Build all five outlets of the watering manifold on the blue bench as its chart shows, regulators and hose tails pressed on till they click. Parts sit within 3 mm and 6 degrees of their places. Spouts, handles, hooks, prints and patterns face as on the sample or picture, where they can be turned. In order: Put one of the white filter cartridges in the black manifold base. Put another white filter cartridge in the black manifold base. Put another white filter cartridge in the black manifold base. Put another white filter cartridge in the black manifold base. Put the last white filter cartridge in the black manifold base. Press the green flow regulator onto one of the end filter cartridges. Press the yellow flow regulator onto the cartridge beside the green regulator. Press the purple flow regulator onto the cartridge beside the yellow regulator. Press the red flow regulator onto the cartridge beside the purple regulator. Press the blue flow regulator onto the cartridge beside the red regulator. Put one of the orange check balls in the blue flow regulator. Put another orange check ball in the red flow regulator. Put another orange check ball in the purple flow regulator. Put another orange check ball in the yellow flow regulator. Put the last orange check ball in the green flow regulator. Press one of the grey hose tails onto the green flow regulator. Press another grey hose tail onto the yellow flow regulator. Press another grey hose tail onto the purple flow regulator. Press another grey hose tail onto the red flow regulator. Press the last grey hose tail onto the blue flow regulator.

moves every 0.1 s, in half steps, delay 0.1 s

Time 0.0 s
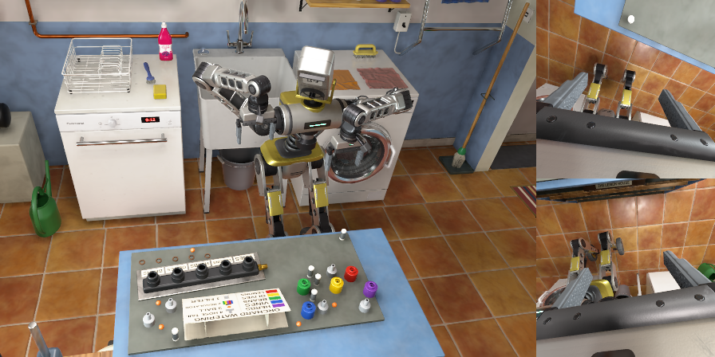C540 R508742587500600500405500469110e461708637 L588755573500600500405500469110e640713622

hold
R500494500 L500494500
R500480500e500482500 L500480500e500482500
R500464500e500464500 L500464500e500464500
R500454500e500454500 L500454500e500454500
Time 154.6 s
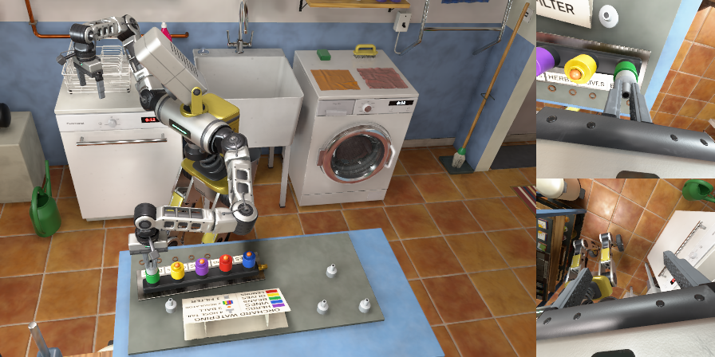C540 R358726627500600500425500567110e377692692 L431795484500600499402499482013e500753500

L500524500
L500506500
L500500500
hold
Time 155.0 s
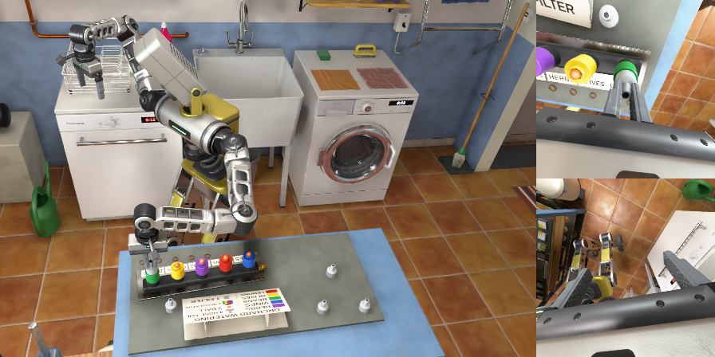C540 R357726626500600500425500567110e377693692 L431795484500600500402500482013e500753500

hold
hold
L498500500500500500517
hold
hold
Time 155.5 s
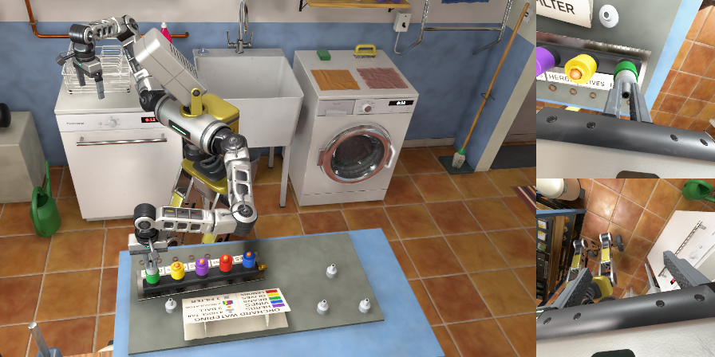C540 R357726626500600500425500567110e377692692 L431795484500600500402500482030e500753500

hold
L500496500
L500474500
L503452495
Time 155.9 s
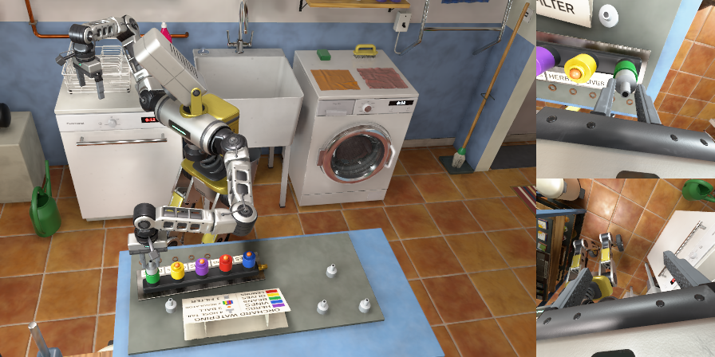C540 R357726626500600500425500567110e377692692 L431792484500600500402500482030e499753500

L522456474500504500500
L542480455500510500500
L552516442500512500500
L552546440500512500500
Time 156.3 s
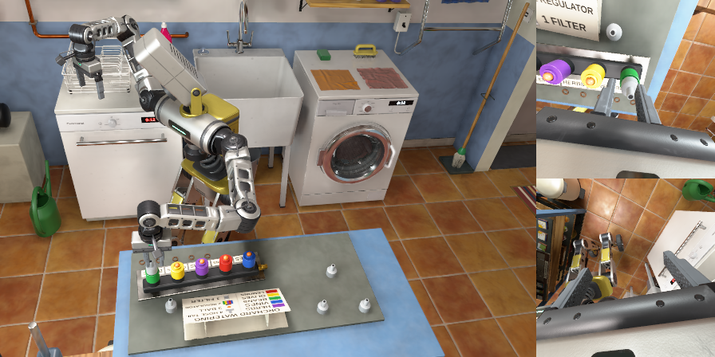C540 R357726626500600500425500567110e377692692 L438788476500600500401500487030e504750500

L547566447500514500500
L540574456500514500500
L528570470500510498500
L514560484500508500500
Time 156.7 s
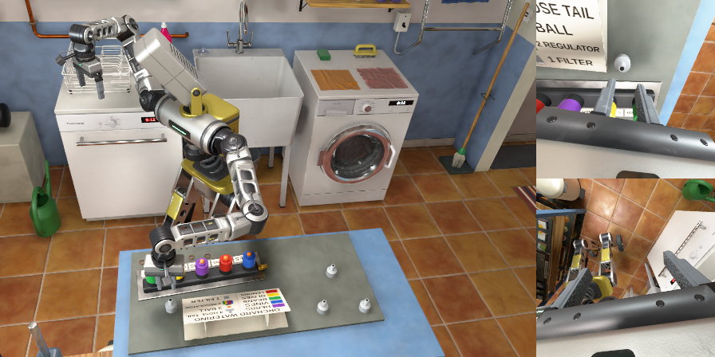C540 R357726626500600500425500567110e377692692 L447803466500600501400500497030e509754502

L503536495
L502512500
hold
hold
hold
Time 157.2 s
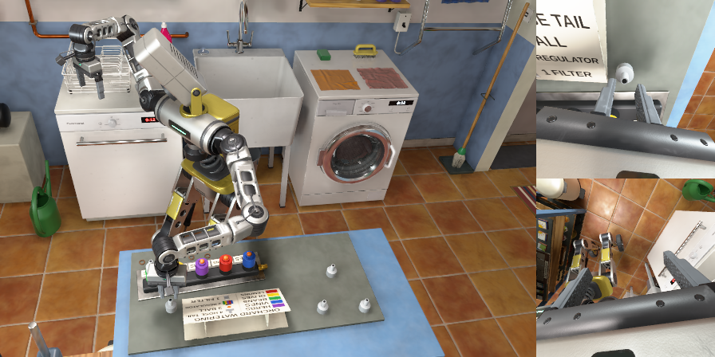C540 R357726626500600500425500567110e377692692 L447807465500600500400500499030e509756502

hold
L500516500
L500534500
L500542502
L502538502
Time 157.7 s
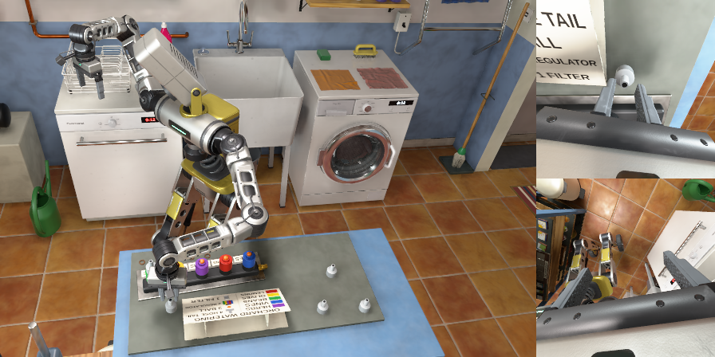C540 R357726626500600500425500567110e377692692 L447813465500600500400500499030e509758502

L502532500
L500524500
hold
L500504500
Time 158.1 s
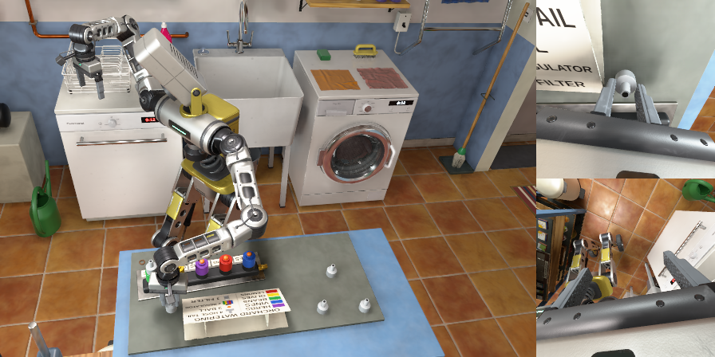C540 R357726626500600500425500567110e377692692 L448818465500600500400500499030e509759503

hold
hold
L500500500500502500470
hold
hold
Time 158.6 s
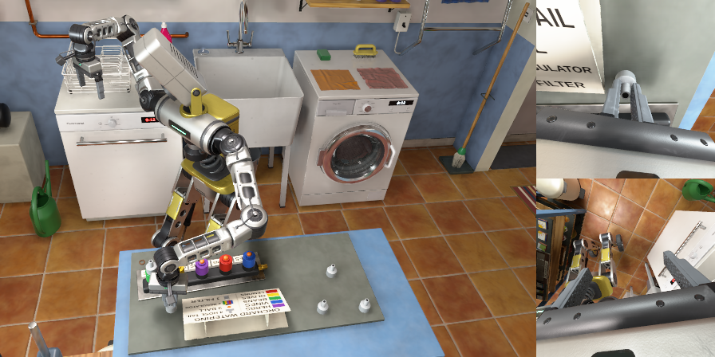C540 R357726626500600500425500567110e377692692 L448818465500600500400500499014e509759503

hold
L500496500
L500472500
L500442502
L502418514
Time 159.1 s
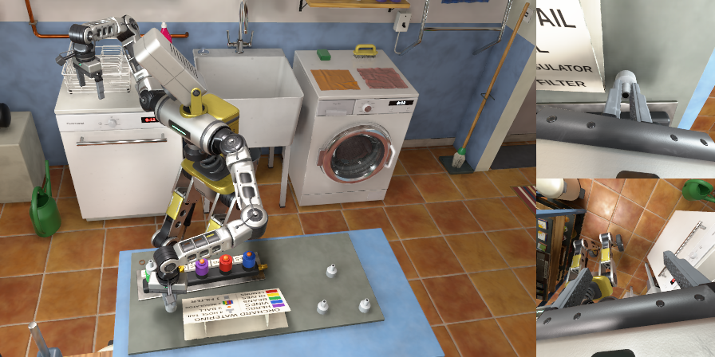C540 R357726626500600500425500567110e377692692 L448814465500600500400500499014e510757503

L502408528
L505408546
L505414560
L507426572
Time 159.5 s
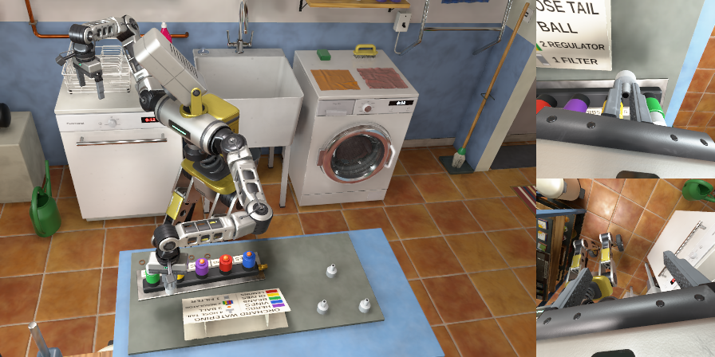C540 R357726626500600500425500567110e377692692 L448795473500600500400500499014e514751503

L507442576
L507480564
L504516544
L502524524
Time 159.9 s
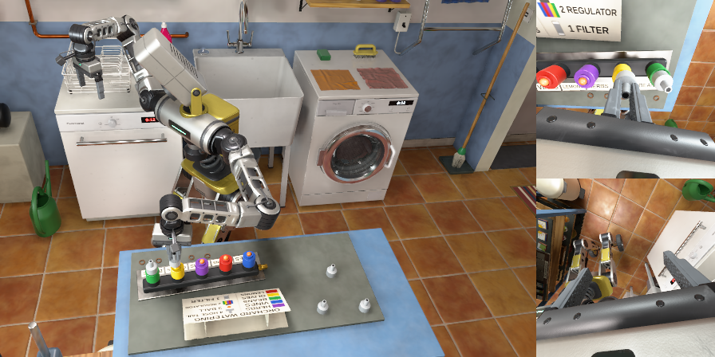C540 R357726626500600500425500567110e377692692 L450786487500600500400500499013e518750504

hold
hold
hold
hold
hold
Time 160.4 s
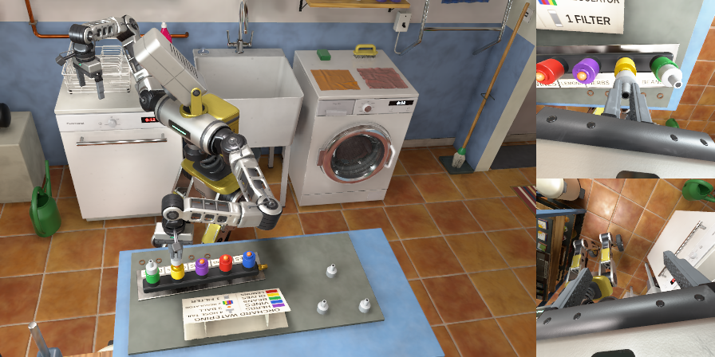C540 R357726626500600500425500567110e377692692 L450788489500600500400500499013e519750504

L498500498
hold
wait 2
L500508500
L502516500
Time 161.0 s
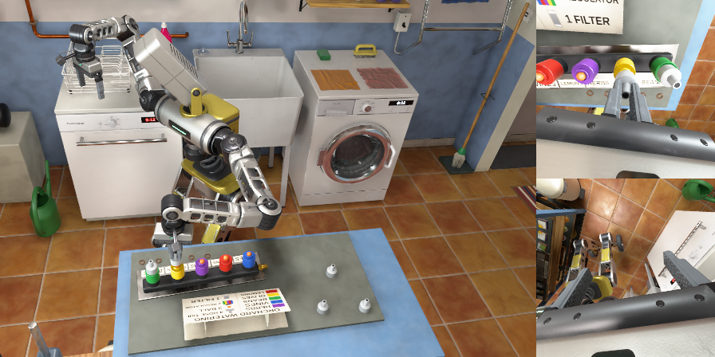C540 R357726626500600500425500567110e377692692 L450789489500600500400500499013e518750504

L502518500
L502518500
L500518502
L500520502
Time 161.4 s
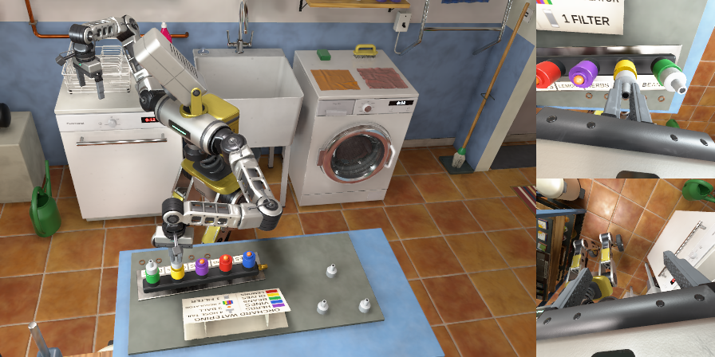C540 R357726626500600500425500567110e377692692 L450793489500600500400500499013e519751505

L500522500
L500530500
L498532500500500500500e504498501
L498542500e502504502
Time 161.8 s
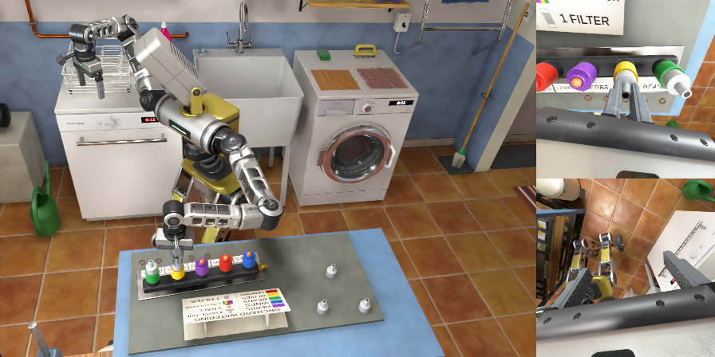C540 R357726626500600500425500567110e377692692 L450795489500600499400500499014e520751505

L498544500
L498542500
L498524500
L498506500
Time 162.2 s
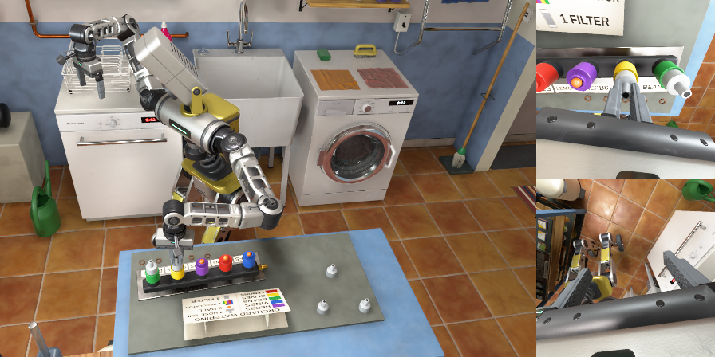C540 R357726626500600500425500567110e377692692 L450795489500600499400500499014e520751505

L498500500
hold
hold
hold
L498500500500500500517
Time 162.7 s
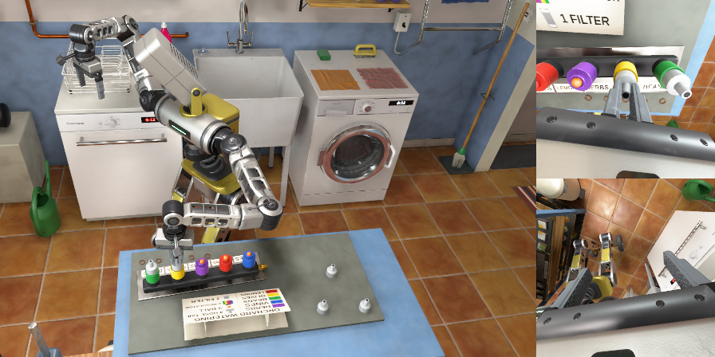C540 R357726626500600500425500567110e377692692 L450795489500600500400500499014e520751505

hold
hold
hold
L500496500
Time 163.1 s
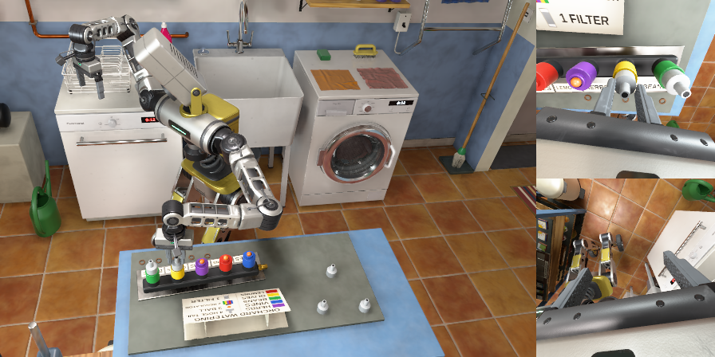C540 R357726626500600500425500567110e377692692 L450795489500600500400500499031e519751505

L502472500
L510448499500498500500
L544448496498490500500
L580466492496484501500
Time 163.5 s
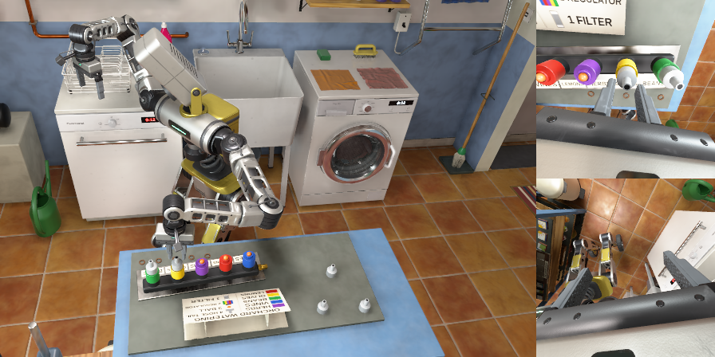C540 R357726626500600500425500567110e377692692 L454786488500600499400500496031e522748506

L601486489496482501500
L605504488496480499500
L605512488496480499500
L605514488496480499500
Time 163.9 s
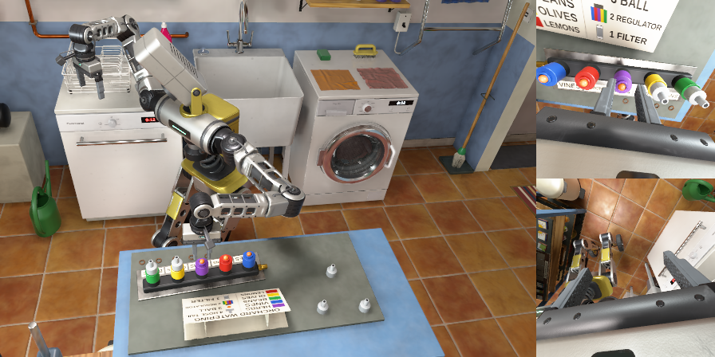C540 R357726626500600500425500567110e377692692 L476786486500600496402500482031e541743518

L607514488496480499500
L607514488496480499500
L606514490495480497500e546476568
L605512488495478497500e540480567
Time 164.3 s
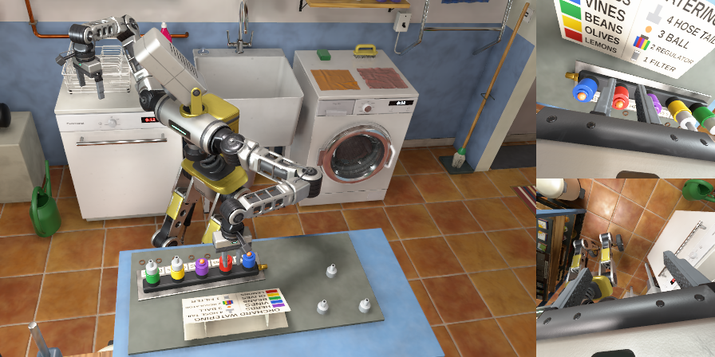C540 R357726626500600500425500567110e377692692 L500789483503600493406500467031e554737533

L605512488496478499500e531486560
L607514488496480499500e527486559
L607514488495480497500
L608514490495480497500
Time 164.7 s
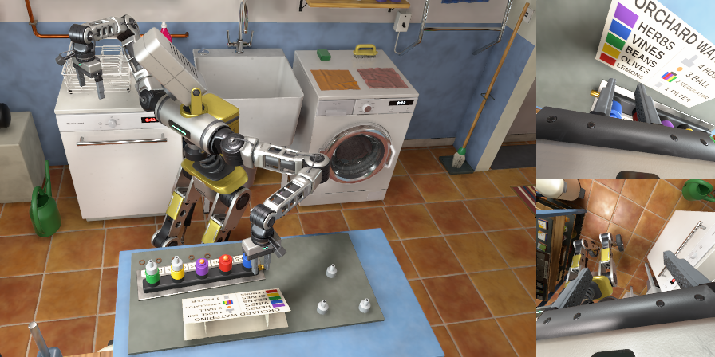C540 R357726626500600500425500567110e377692692 L523791480505599490412500452031e560734546

L606514490495480497500
L605514488497480496500
L607512488497480496500
L607512488495480497500e504502516
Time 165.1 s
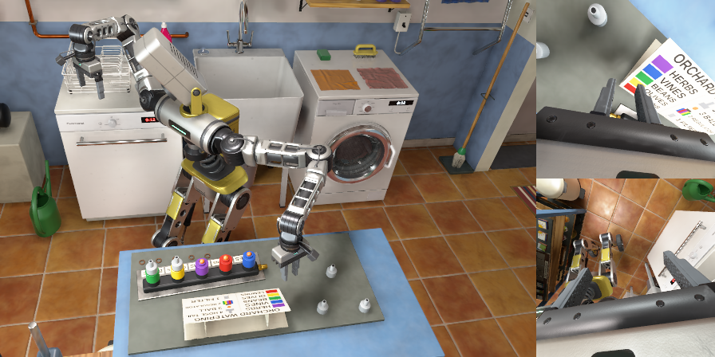C540 R357726626500600500425500567110e377692692 L546794478509599489420500440031e562731553

L606514490495480497500e503506510
L606514490495480497500e503508504
L607512488495480495500e501510494
L608514490497480494500
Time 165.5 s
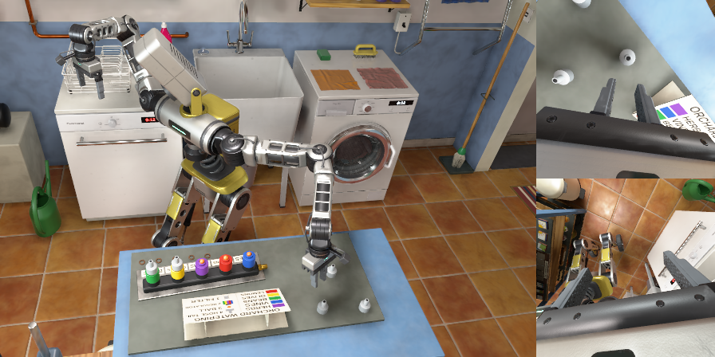C540 R357726626500600500425500567110e377692692 L570797475513598487430500428031e562733554

L605514488497480496500
L605514488497480496500
L605516488495480495500
L599520489495480495500
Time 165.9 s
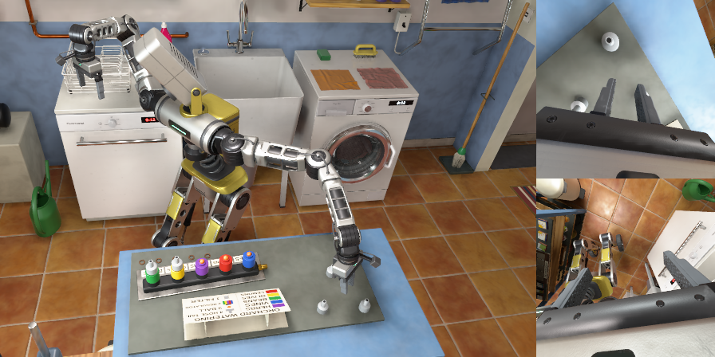C540 R357726626500600500425500567110e377692692 L593801473517598488442500418031e561736548

L578530492497482496500
L554538494499486496500
L527526494
L508508497500498498500
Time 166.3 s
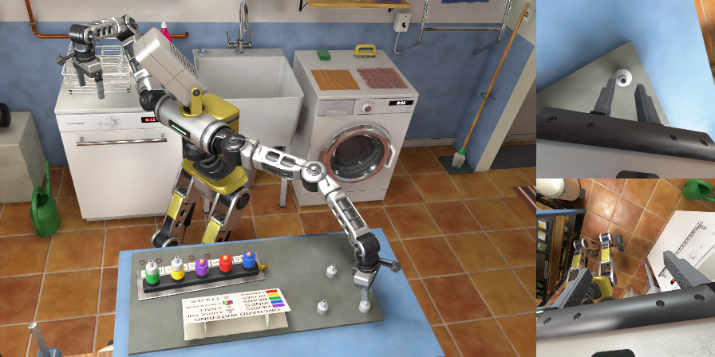C540 R357726626500600500425500567110e377692692 L606807472521597489451500413031e557741539

hold
hold
L500516500
L502532500
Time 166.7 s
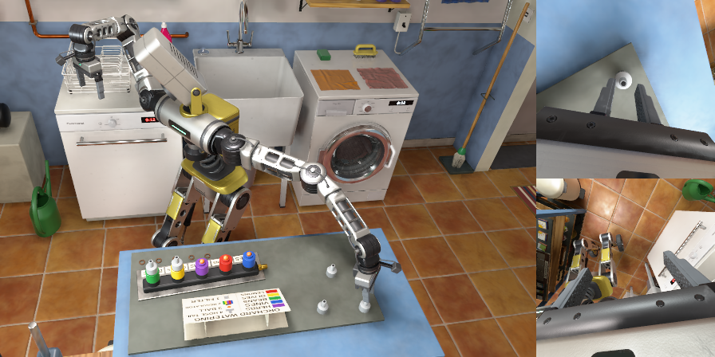C540 R357726626500600500425500567110e377692692 L606808472521597488451500413031e557741538

L502540500
L502538502
L500530500
L500522500
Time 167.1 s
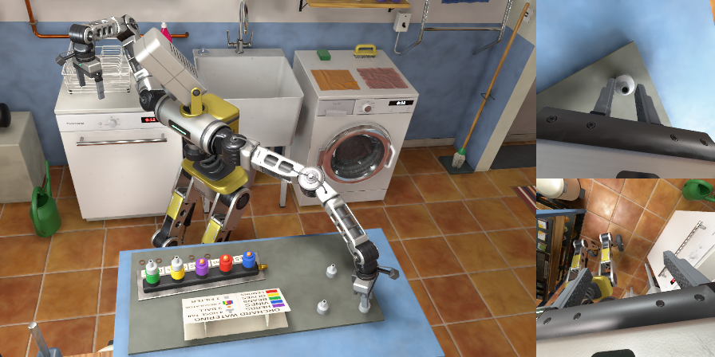C540 R357726626500600500425500567110e377692692 L606816472521597488451500413031e556744536

L500512500
hold
hold
L500500500500500500469
hold
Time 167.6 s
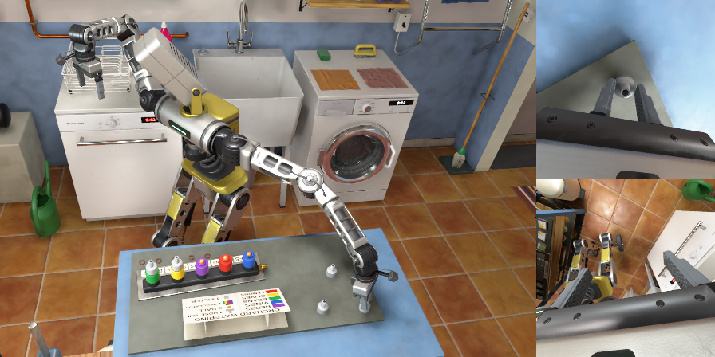C540 R357726626500600500425500567110e377692692 L606818472521597488451500413031e555745535

hold
hold
L498496500
L490474501e513492522
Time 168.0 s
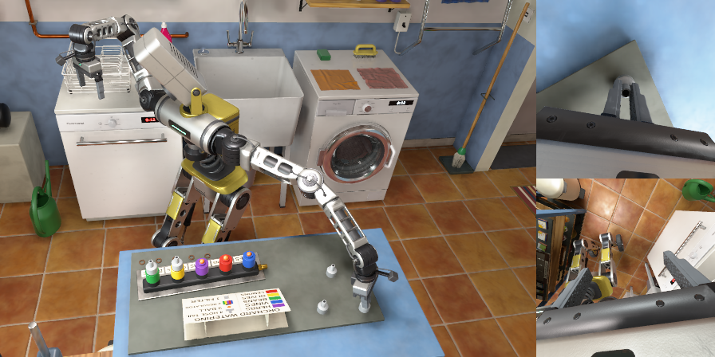C540 R357726626500600500425500567110e377692692 L606817472521597488451500413014e555744536

L479452505500502500500
L451452509500504500500
L421464512500506500500
L403474512500506500500
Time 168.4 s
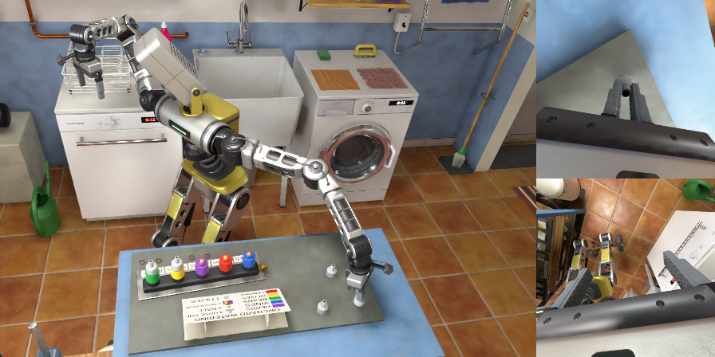C540 R357726626500600500425500567110e377692692 L596808474521597488448500414014e560738546

L395478516500508502500
L391480516500508502500e508476539
L391480516500508502500e506486527
L391480516500508502500e503486518
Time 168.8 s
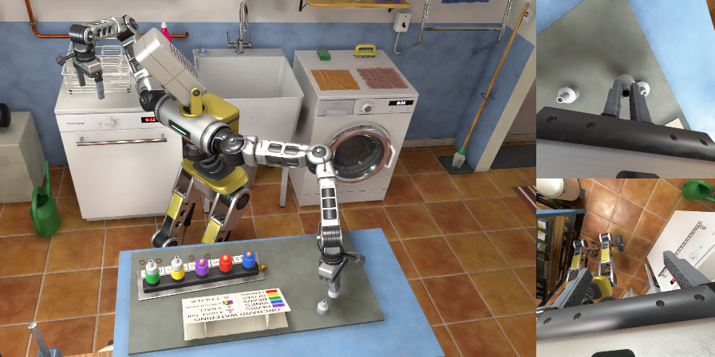C540 R357726626500600500425500567110e377692692 L573803477521597486443500418014e562732555

L391480516500508502500e499486508
L391482516500508502500e498490502
L391480516502508502500e497494492
L391480516502508502500e495500482
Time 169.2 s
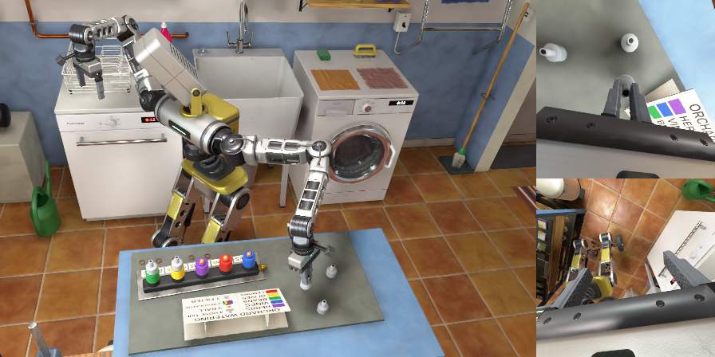C540 R357726626500600500425500567110e377692692 L549799481519597485438500421014e562729555

L391480516500508500500e495504479
L393480516500508500500e494508471
L393480518500506502500
L393480516500506502500
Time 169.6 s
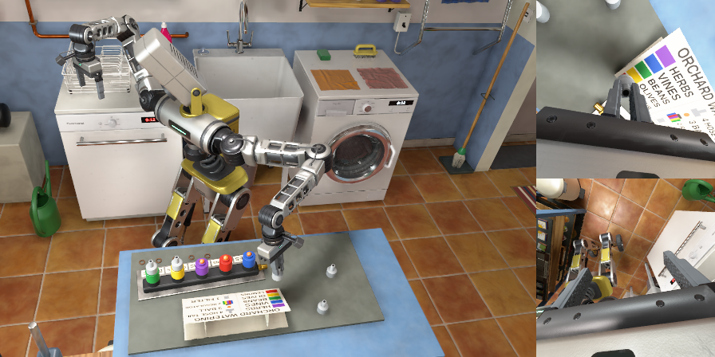C540 R357726626500600500425500567110e377692692 L526794485518597484434500425014e561731549

L393480516502508500500
L393480514502508500500
L393480516500508500500
L393480516500508502500
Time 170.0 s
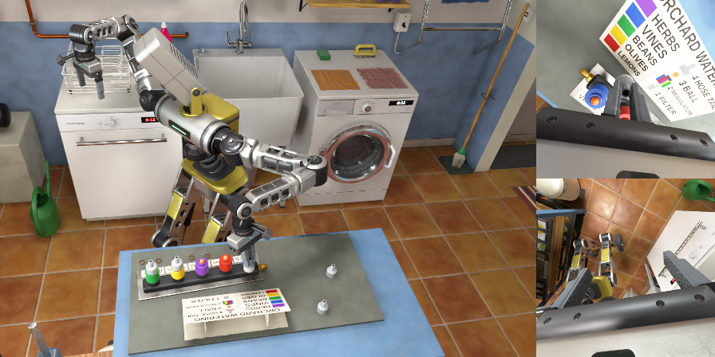C540 R357726626500600500425500567110e377692692 L503789488518597483430500429014e555735535

L391480516500508502500
L391482516500508500500
L395484516500508500500
L411500513500508500500
